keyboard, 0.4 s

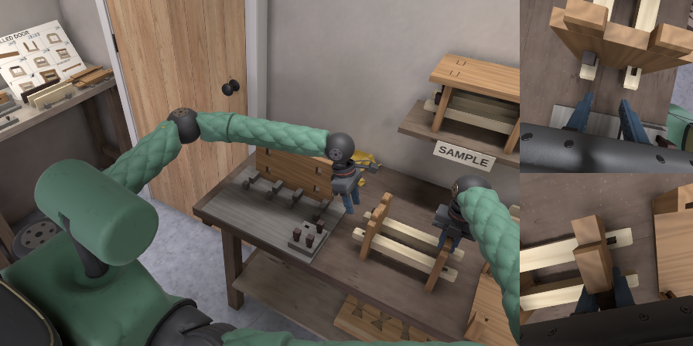R 524 867 727, 0 100 0, 83 0 -55, 20. L 288 860 884, 29 94 -18, -55 1 -84, 40. Base. Camera 989, 0 64 77, 100 0 0

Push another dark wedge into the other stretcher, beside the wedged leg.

R> x20 L> a80 f13 s19 i1 j2
